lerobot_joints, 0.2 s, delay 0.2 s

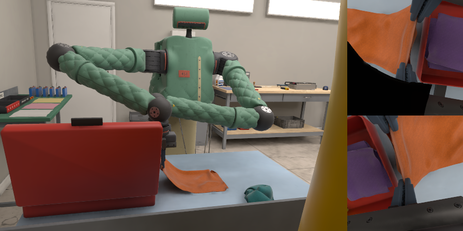R joints 95 53 -113 108 -92 68 59, 742 -281 107, 1 5 -100, 8 100 5, 3. L joints 65 2 -82 99 49 -102 85, 632 -272 107, 28 3 -96, -8 -100 -5, 3. Torso joints 757. Base. Camera 1623 -450 504, -95 23 -22, 22 97 4
{"right_j1.pos": 95.2, "right_j2.pos": 52.6, "right_j3.pos": -112.7, "right_j4.pos": 107.7, "right_j5.pos": -92.3, "right_j6.pos": 68.5, "right_j7.pos": 59.2, "right_grip.pos": 2, "left_j1.pos": 64.7, "left_j2.pos": 1.7, "left_j3.pos": -82.2, "left_j4.pos": 99.5, "left_j5.pos": 48.9, "left_j6.pos": -102.3, "left_j7.pos": 85.4, "left_grip.pos": 2, "t1.pos": 757.4, "forward.pos": 0.0, "left.pos": 0.0, "turn_left.pos": 0.0}

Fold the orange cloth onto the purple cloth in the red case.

{"right_j1.pos": 96.2, "right_j2.pos": 53.3, "right_j3.pos": -112.2, "right_j4.pos": 107.8, "right_j5.pos": -92.5, "right_j6.pos": 69.0, "right_j7.pos": 58.2, "right_grip.pos": 1, "left_j1.pos": 65.7, "left_j2.pos": 0.6, "left_j3.pos": -81.7, "left_j4.pos": 98.7, "left_j5.pos": 48.9, "left_j6.pos": -103.1, "left_j7.pos": 86.0, "left_grip.pos": 1, "t1.pos": 756.5, "forward.pos": 0.0, "left.pos": 0.0, "turn_left.pos": 0.0}
